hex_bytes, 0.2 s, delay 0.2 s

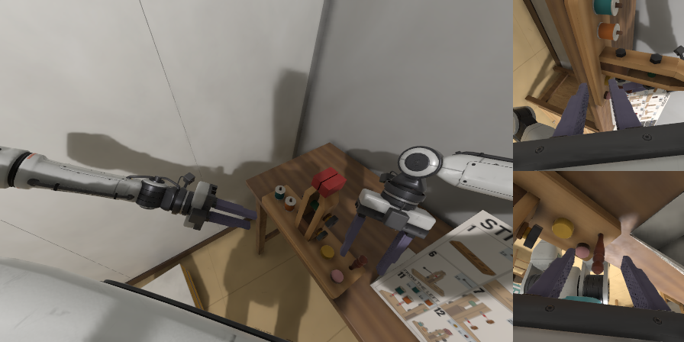R 262 465 137, -25 87 -43, 88 1 -48, 75. L -21 460 238, 90 44 -4, 44 -87 25, 33. Base. Head 15 47. Camera 562, 0 73 68, 100 0 0

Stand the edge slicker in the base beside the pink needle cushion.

7FB80E7268008008006A2800800800800800800BD9800800800800800
